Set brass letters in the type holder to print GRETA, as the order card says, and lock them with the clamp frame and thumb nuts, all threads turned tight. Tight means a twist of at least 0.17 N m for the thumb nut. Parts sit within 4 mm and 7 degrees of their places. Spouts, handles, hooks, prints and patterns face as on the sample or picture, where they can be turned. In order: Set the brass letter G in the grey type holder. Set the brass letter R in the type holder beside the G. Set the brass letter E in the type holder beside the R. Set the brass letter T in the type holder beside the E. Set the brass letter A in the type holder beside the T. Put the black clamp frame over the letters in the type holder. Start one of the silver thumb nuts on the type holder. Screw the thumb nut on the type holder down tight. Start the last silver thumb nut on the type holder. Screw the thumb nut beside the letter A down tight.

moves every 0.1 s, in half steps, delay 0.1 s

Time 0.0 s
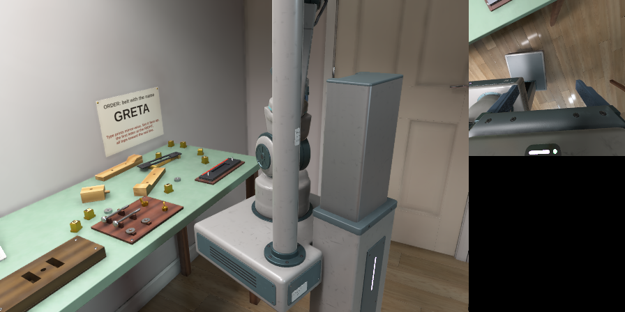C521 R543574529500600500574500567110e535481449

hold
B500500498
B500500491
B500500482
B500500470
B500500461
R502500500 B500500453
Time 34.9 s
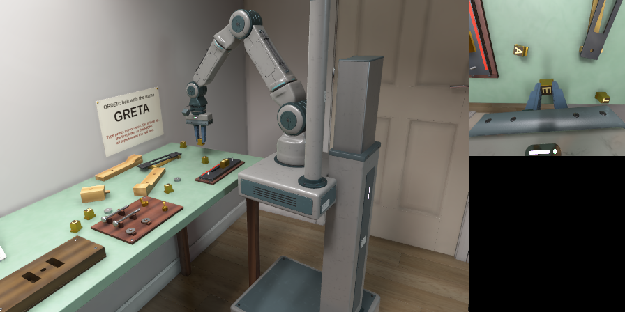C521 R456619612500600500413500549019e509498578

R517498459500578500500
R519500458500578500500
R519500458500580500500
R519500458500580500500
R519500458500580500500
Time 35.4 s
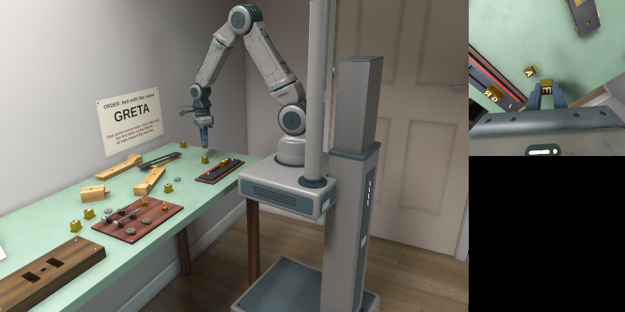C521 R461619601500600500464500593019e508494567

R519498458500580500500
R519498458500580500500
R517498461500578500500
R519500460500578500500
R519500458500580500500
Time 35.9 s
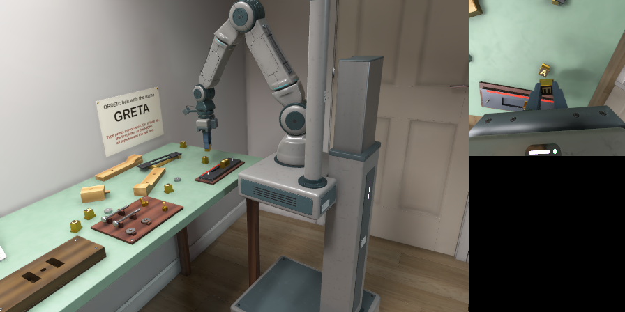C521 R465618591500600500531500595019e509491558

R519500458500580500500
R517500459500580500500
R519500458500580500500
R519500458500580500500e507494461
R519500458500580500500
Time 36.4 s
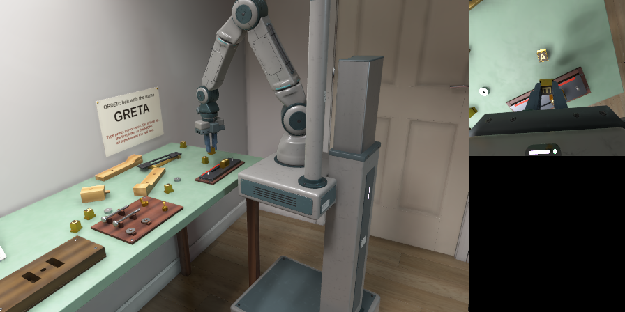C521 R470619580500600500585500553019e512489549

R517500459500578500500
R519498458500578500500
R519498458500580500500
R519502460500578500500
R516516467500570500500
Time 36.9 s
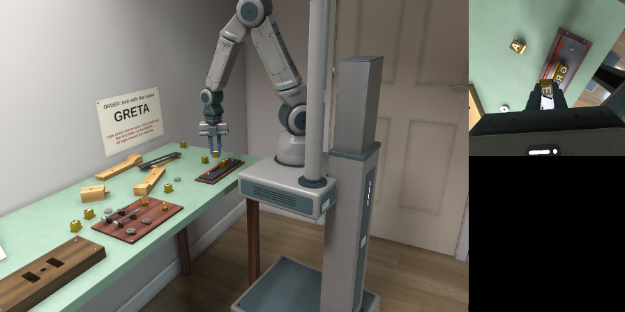C521 R475619570500600500599500487019e515487540

R514530475500558500500
R511538487500534500500
R506536498500514500500
R504524504
R502514502
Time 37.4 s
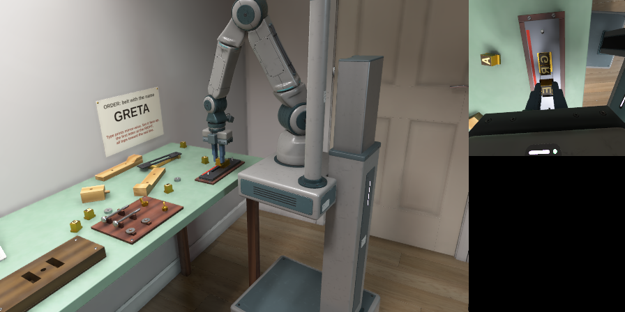C521 R478625565500600500586500449019e510490537

hold
hold
hold
R502502504
R503506508
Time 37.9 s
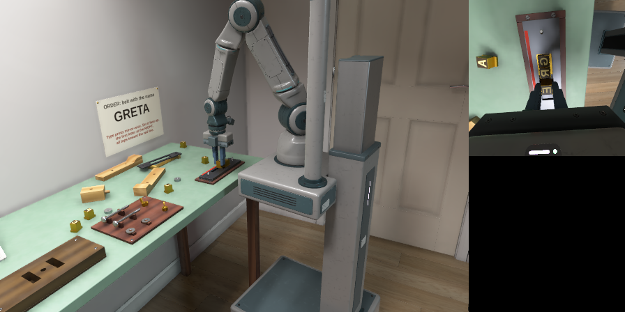C521 R478627565500600500586500449019e508490538

R502512506
R502512504
R502512502
R502510502
R502506504
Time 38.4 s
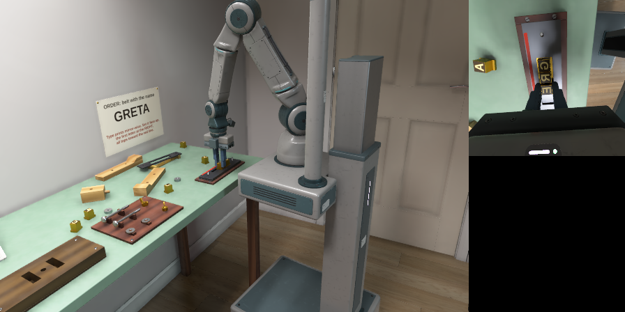C521 R478630566500600500586500449019e506492540

hold
hold
hold
R500502502500500500517
hold
hold
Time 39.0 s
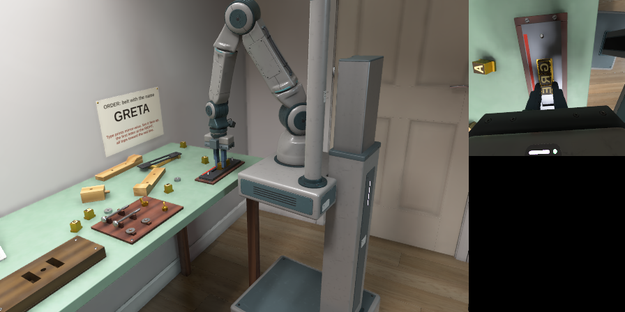C521 R479630567500600500586500449022e505492540

R500500500
hold
hold
R500484500
R498466504
R487444519
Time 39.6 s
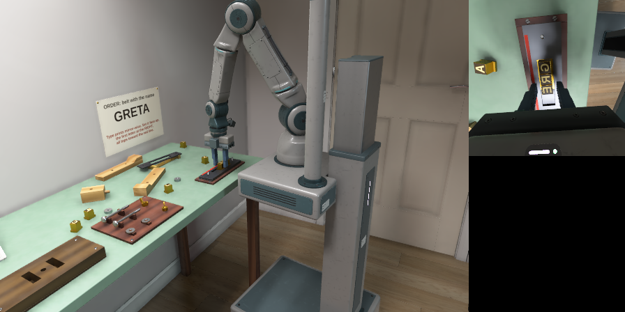C521 R479629567500600500586500449036e506492540

R473438542
R455458572
R445486592
R436506603
R436508605
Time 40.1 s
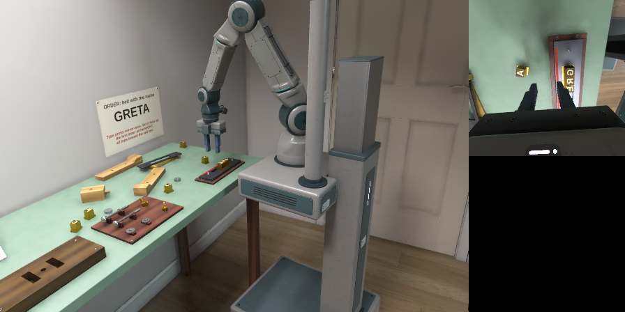C521 R469619582500600500586500449036e508490541

R436506603e431546541
R436506603
R436506603
R438506603
R436506605
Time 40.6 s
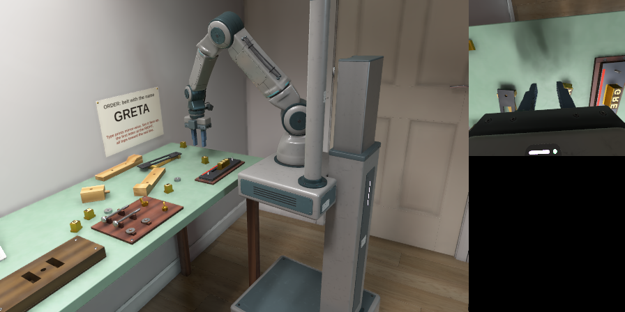C521 R453621608500600500586500449036e491502553

R436506603
R436508603
R438506601
R441506595
R446504584
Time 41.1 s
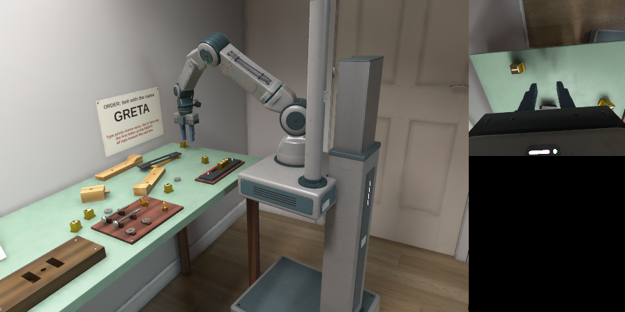C521 R437623634500600500586500449036e480518569

R461504563
R473502542
R486500523
R491500511
R496500506
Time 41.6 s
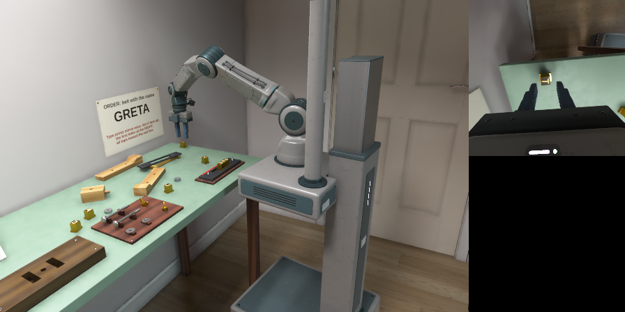C521 R429623646500600500586500449036e476530580

hold
hold
hold
R500508500
R502520502
R502532502
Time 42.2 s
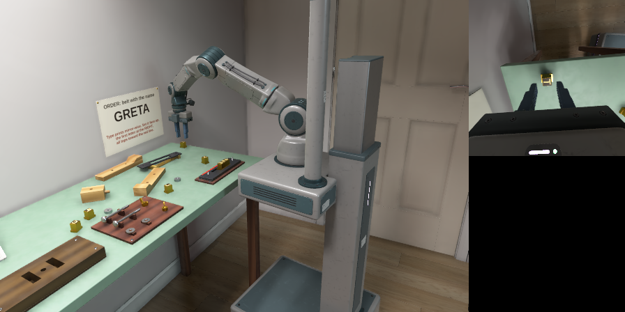C521 R429624646500600500586500449036e476531580

R500536500
R500532500
R500524500
R502514500
R500508498
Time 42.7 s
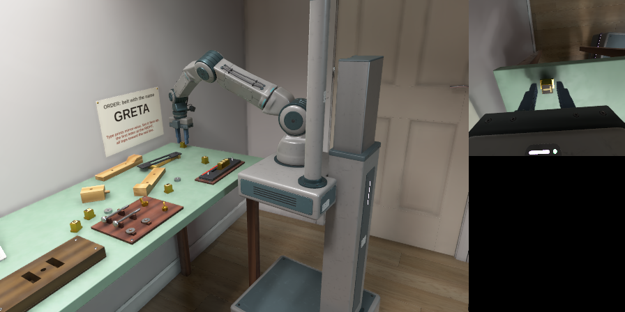C521 R429631647500600500586500449036e474534582

R500504500
hold
R500502500
hold
R500500500
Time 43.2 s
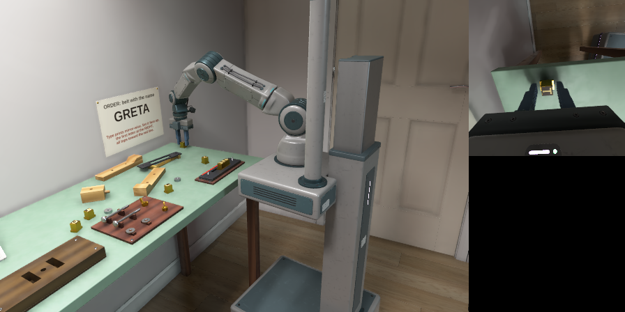C521 R429633647500600500586500449036e474535582

hold
hold
hold
R500500500500500500464
hold
hold
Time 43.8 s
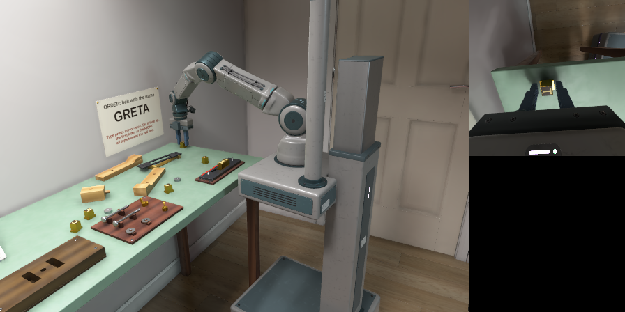C521 R429633647500600500586500449020e474535582

hold
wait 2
R500486500
R502468498
R505438492500492500500
R511422481500480498500e516450473
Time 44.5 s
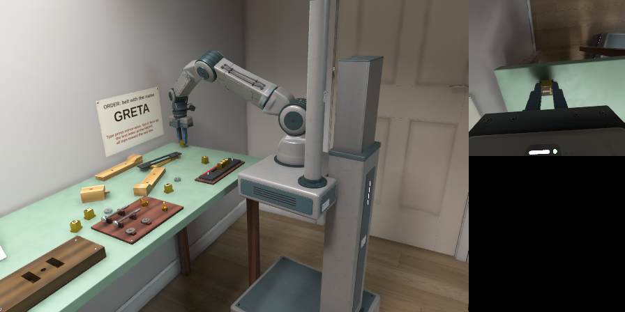C521 R429629646500600500586500449019e475533581

R521438460500458500500e521438462
R531468439500438500500e529434460
R539492427498426498500
R538496425498424498500
R537500427500424498500
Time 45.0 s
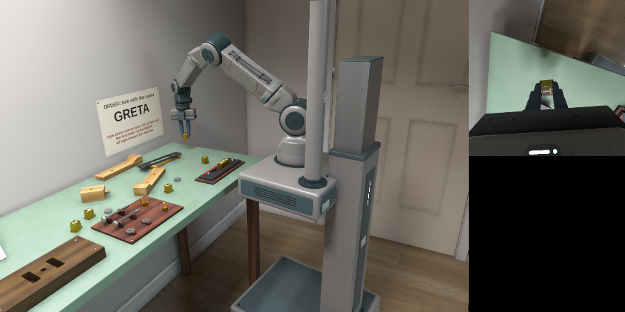C521 R436619634500600500600500492019e481518573

R537498427500424500500
R539498427498424500500
R539500427498424500500
R539500429500424500500
R539500427500424498500
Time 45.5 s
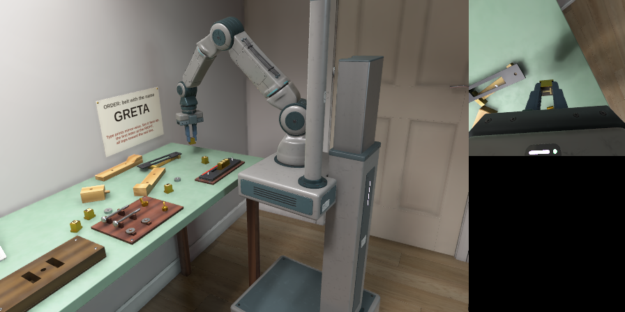C521 R445619615500600500583500555019e492505567

R539498427500424498500
R539500427498424498500
R539498429498424500500
R539500427498426500500
R537498427500426500500
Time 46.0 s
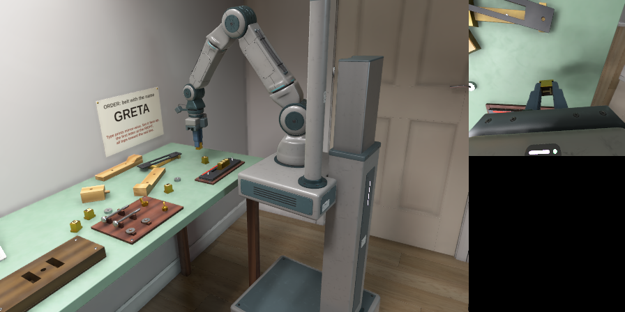C521 R455619597500600500531500595019e503496562

R537500427500424498500
R539498427500424500500
R539500427498424500500
R539498427498424500500
R537500429500424498500
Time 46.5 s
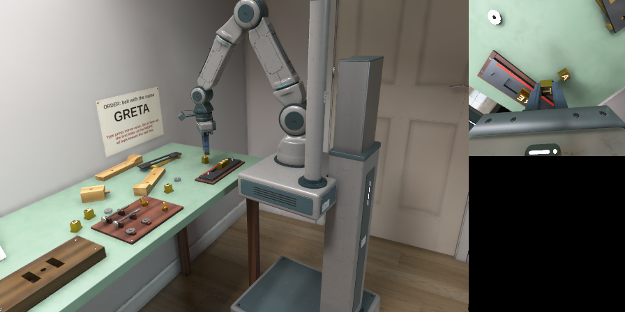C521 R465619579500600500466500594019e513490558

R539500427500426498500
R537502429500428500500
R534516441498438500500
R527532458498452500500
R516540479498472498500
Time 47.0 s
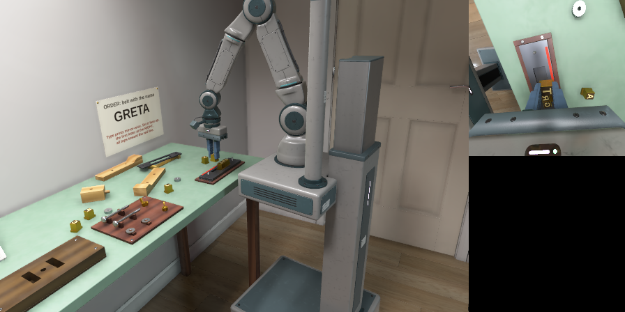C521 R474621562500600500419500558019e519487554

R508536493
R502522502
R500512504
R500504502
hold
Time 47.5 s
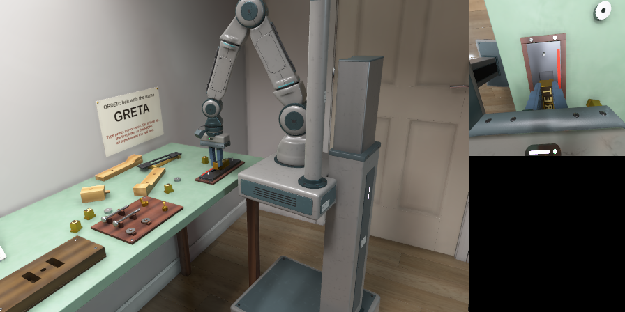C521 R475627561500600500414501551019e513489556

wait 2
R502502504
R504506506
R504510504
R502512502
R500512502
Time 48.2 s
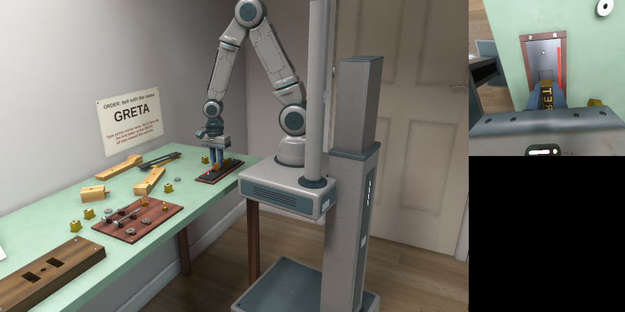C521 R476628561500600500414500552019e512490556

R500510502
R502504504
hold
hold
hold
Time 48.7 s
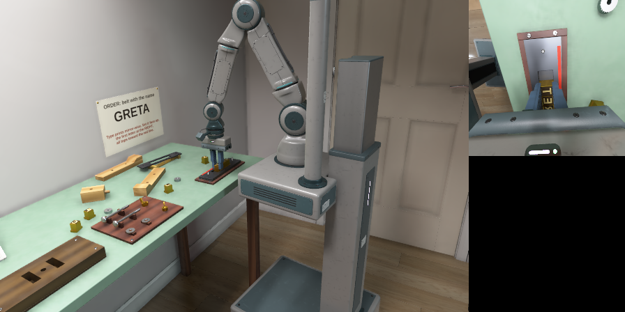C521 R476630562500600500414500552019e510491557

R500500500500500500516
hold
hold
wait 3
R502486500
R498468504
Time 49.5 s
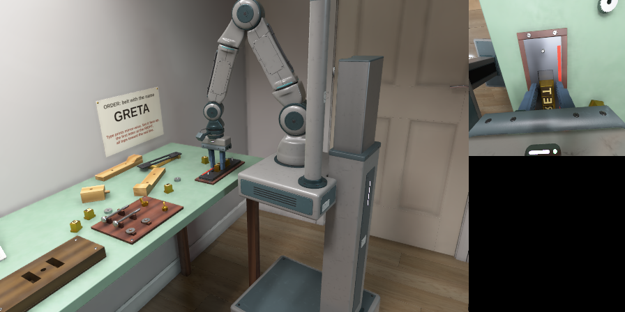C521 R476630562500600500414500552035e510491557

R488448523502506500500
R474444548502512500503
R460466577500518500500e503500516
R451496596500522500500
R449516598500522500500
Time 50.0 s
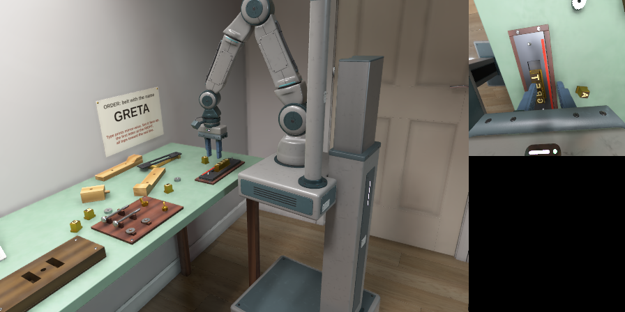C521 R472620570500600500418500558038e518488557

R453516588500520500500
R467512565500516500500
R475508544500512502500
R488504525
R493500513
